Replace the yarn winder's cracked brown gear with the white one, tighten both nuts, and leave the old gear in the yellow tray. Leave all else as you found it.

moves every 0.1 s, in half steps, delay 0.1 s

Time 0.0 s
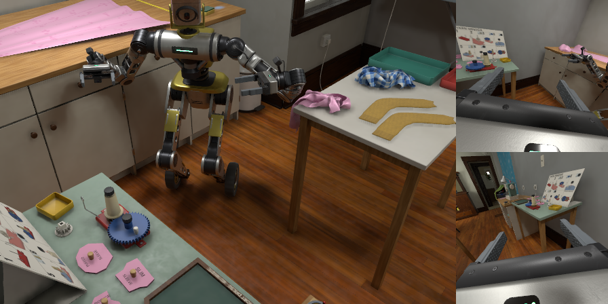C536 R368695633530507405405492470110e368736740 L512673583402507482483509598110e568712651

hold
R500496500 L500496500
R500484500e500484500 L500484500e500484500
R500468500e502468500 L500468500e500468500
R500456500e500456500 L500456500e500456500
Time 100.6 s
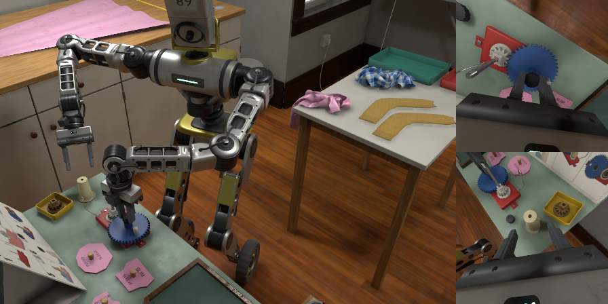C536 R382712513519573435404500471062e356649616 L429719463500600500573500432027e500668477

L500500500500612500500e500486496
L498500500498612500500
L498500500500612500500
L498500500500612500500
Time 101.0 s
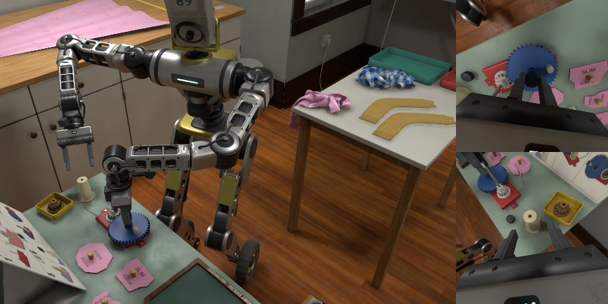C536 R382712513519573435404500471062e356649616 L429719463500600501500501400027e500666477

L498500500498614500500
L498500500500614500500e502488498
L498500500500612500500
L498500500500612502500
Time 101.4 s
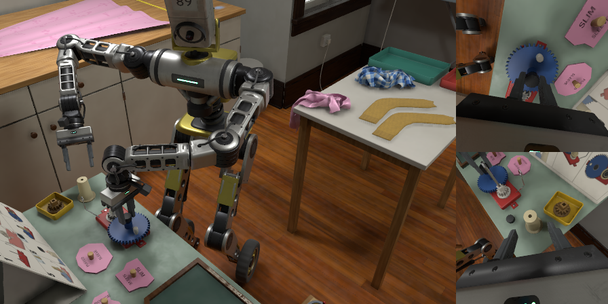C536 R382712513519573435404500471062e356650616 L429719463501600500426501433027e500664476

L498500500500614502500
L498500502498614500500
L498500502500612502500e500490498
L498500502500612502500
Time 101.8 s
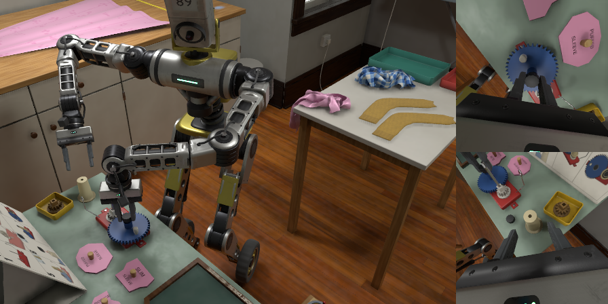C536 R381711513519573435404500471062e356649616 L429719463500600500400500510027e500663476

L498500502500612500500
L498500502500614500500
L498500502500606502500
L498500502500566500500
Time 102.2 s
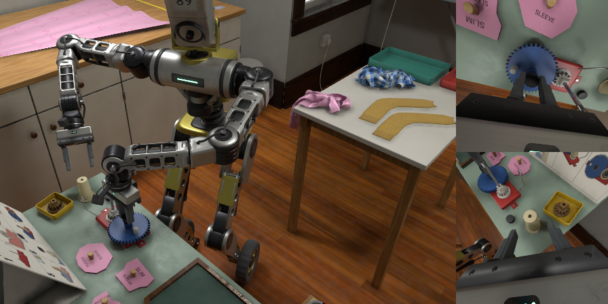C536 R382712513519573435404500471062e356649616 L429719463500600500438500579027e500662476

L498500502500524500500
hold
hold
L500500502502494500515
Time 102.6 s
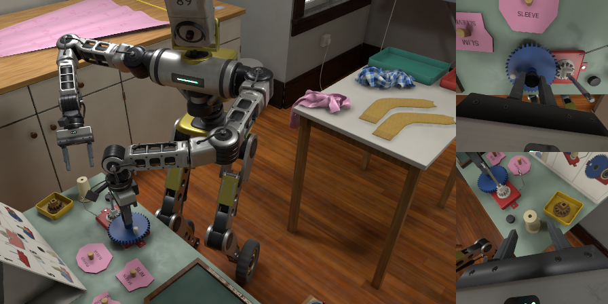C536 R382712513519573435404500471062e356649616 L429719463500600500447500585027e500662476

L500500502502480500509
L500500500500444500500e500494498
L500500498500410500500
L500498498500392500500
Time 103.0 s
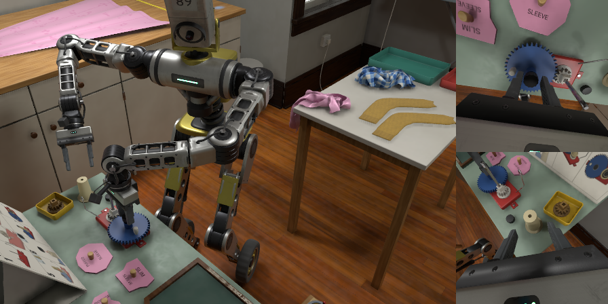C536 R381712513519573435404500471062e356650616 L429719463500600500420500560036e499662476

L500498500500390500500
L500500502500390500500
L500500500500390500500
L500500498500388500500e500500500
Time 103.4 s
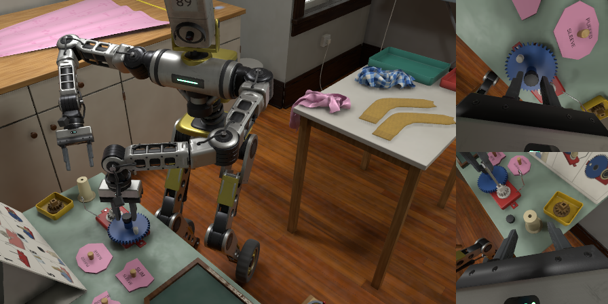C536 R381712513519573435404500471062e356650616 L429719463500600500402500483036e500664476

L500500500500388500500
L500500500500390500500
L502500500500390500500
L502500500500390500500
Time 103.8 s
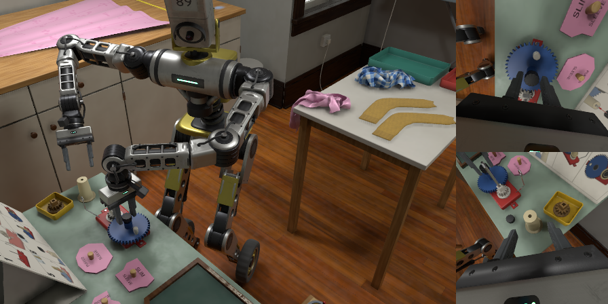C536 R381712513519573435404500471062e356650616 L429719463500600500445500416036e500665476

L500500500500390500500
L500500500500390500500e498504502
L500500500502388500500
L500500500502388500500
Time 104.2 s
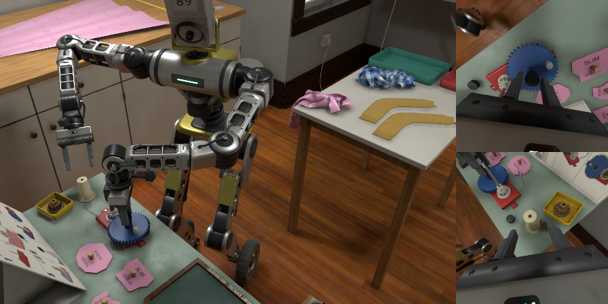C536 R381711513519573435404500471062e356649616 L429719463500600500524500403036e500666477

L500500500500390500500
L498498500500390500500e500506502
L500500500500390500500
L500500500500390500500
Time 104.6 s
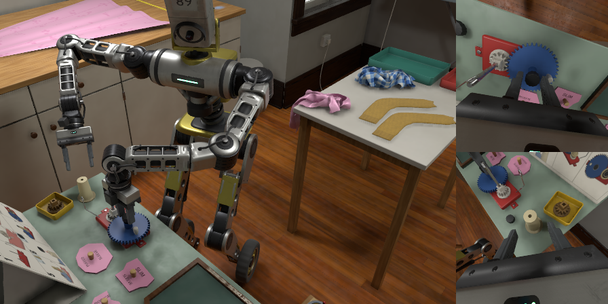C536 R382712513519573435404500471062e356649616 L429718463500600500587500451036e499668477

L500500502500390500500e500506502
L500498500500390500500
L500498500500394500500
L500500500500422500500
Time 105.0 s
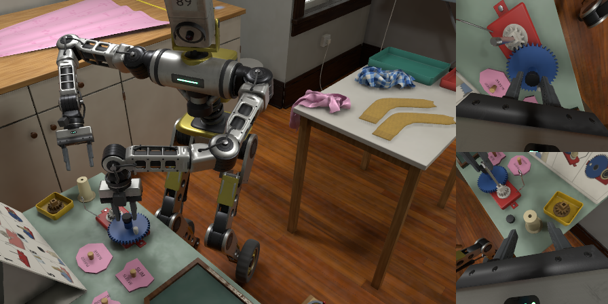C536 R382712513519573435404500471062e356649616 L429718463500600500596500528036e499670478

L500500500500458500464
L500500500500488500500
L500500500500512500500
L498500500500554500500
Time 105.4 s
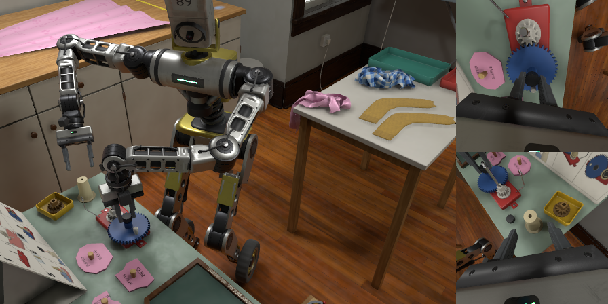C536 R382712513519573435404500471062e356649616 L429718463500600500591500542027e499671478

L498500500500592500500
L498500498500610502500
L498502498500614502500e504486494
L498502500500616500500
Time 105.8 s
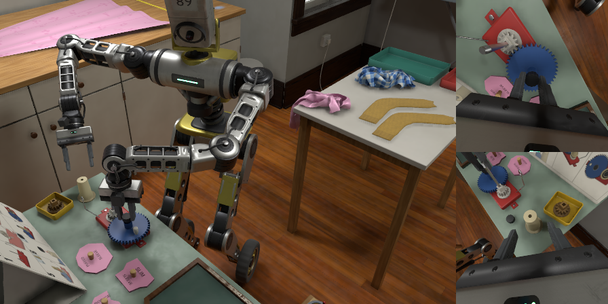C536 R382712513519573435404500471062e356649616 L429718463500600500596500471026e499669478

L498502500500616500500
L498502500500616502500
L496502500500616502500e500486496
L496502500500614500500
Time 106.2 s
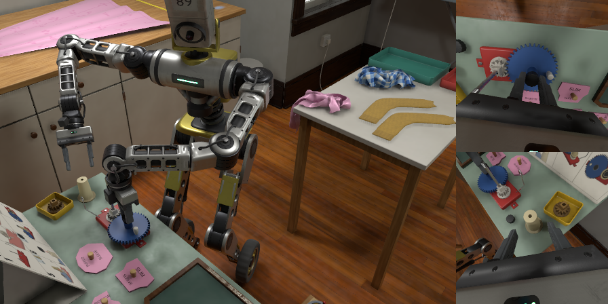C536 R382711513519573435404500471062e356649616 L429718463500600500542500409026e500667477

L496502500500614500500
L496502500500616502500
L496502500500616502500
L496502500500616500500
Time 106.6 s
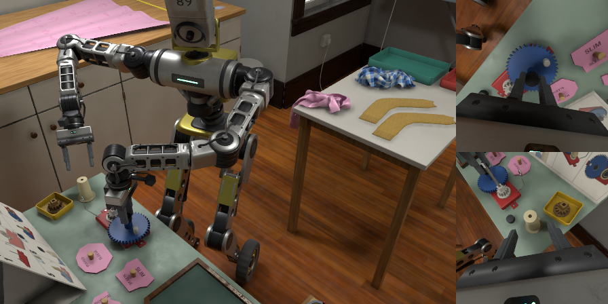C536 R382712513519573435404500471062e356649616 L429718463500600500461500408026e500665476

L496502502500616500500e498486498
L496502502500616502500
L496502502500616500500
L498502502500616500500
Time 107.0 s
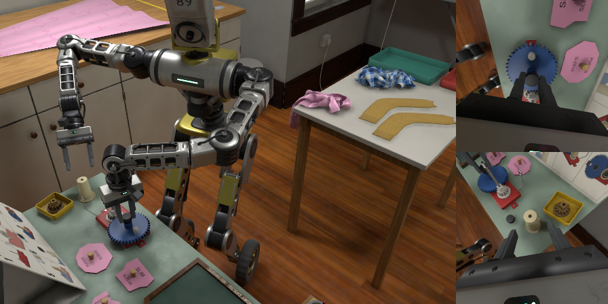C536 R382712513519573435404500471062e356649616 L429718463500600500406500467026e500663476

L498502502500614500500
L498502502500614500500
L498502502502614500500e500492500
L498502502500616500500
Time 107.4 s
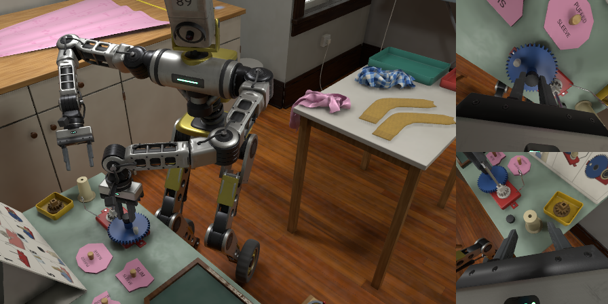C536 R382711513519573435404500471062e356649616 L429718463500600500412500548026e500662476

L498502502500608500500
L498502502500568500500
hold
L500502502500504500500
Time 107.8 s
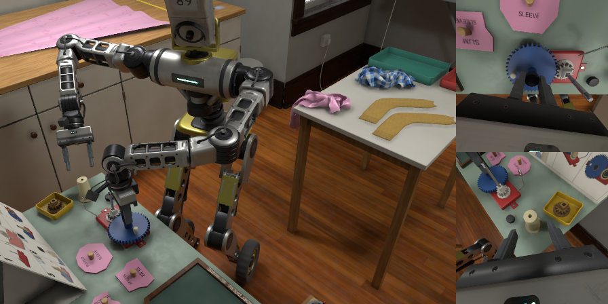C536 R382712513519573435404500471062e356649616 L429718463500600500448500585026e500662476

hold
L500502502500498500514
L498502502500492500510
L500500500500480500500
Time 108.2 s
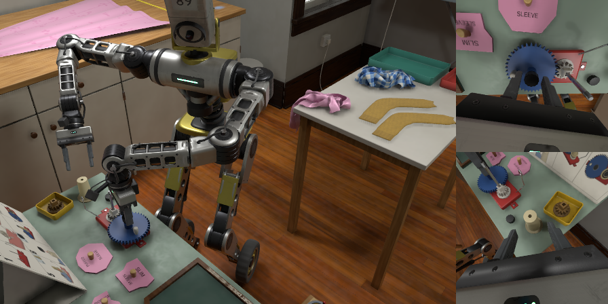C536 R381712513519573435404500471062e356649616 L428719463500600500446500584040e500662476

L500500498500444500500
L502500498500410500500e500496498
L500500500500394500500
L500498500500390500500
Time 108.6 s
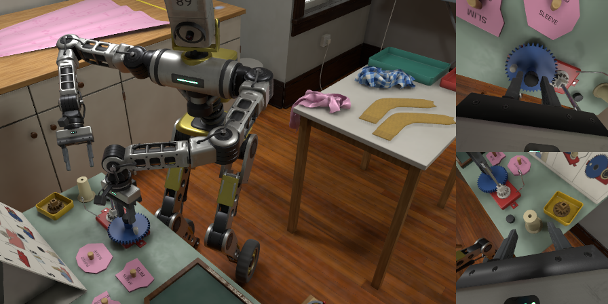C536 R381712513519573435404500471062e356650616 L429719463500600500409500542036e500662476

L500500500500388500500
L500500500500388500500
L500500500500390500500
L500500500502390500500e500504502
